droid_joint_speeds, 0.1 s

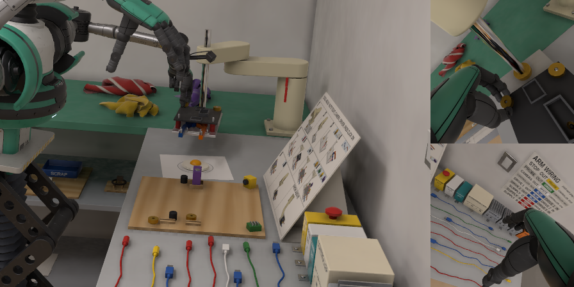R joints 12 98 35 94 98 -95 9, 393 -472 456, 0 0 -100, 100 0 0, 96, tips 15 -12 123, 21 106 124, 4 106 125, -13 107 122, -28 104 102. L joints 104 98 -105 114 -130 94 -78, 364 557 135, 0 0 -100, -6 -100 0, 16, tips 15 -29 124, 24 -62 125, 6 -59 125, -10 -43 56, -22 -41 51. Torso joints 293. Base. Camera 566 -1638 713, -4 95 -31, 99 7 8

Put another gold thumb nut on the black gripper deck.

[0.01, 0.00, 0.01, 0.00, 0.00, -0.01, 0.00, 0.00, 0.000, 0.000, 0.000, 0.000, 0.000, 0.000, 0.000, 0.000, 0.000, 0.000, 0.000, 0.000, 0.000, 0.000, 0.000, 0.18, 0.64, -0.07, 0.26, -0.03, -1.11, -1.69, 0.99, 0.000, 0.000, 0.000, 0.000, 0.000, 0.000, 0.000, 0.000, 0.000, 0.000, 0.000, 0.000, 0.000, 0.000, 0.000, -0.003, 0.000, 0.000, 0.00]
